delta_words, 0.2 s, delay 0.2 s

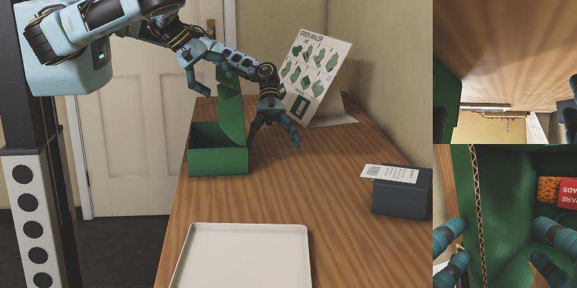R -15 310 1319, 59 81 -1, -81 59 0, 59, tips 19 -42 131, 19 33 131, -19 33 131, -19 -42 131. L 136 483 1321, -1 67 -74, 100 0 -1, 112, tips 18 66 131, 19 -69 129, -19 -65 131, -19 66 131. Base. Camera 534, -2 34 94, 100 5 0

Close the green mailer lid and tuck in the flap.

R right 17 up 47 away 1 tipleft 4 open 7t500501500i500509500m500509500r500501500 L right 0 tipaway 0t500499500i500502501m500499500r500501500
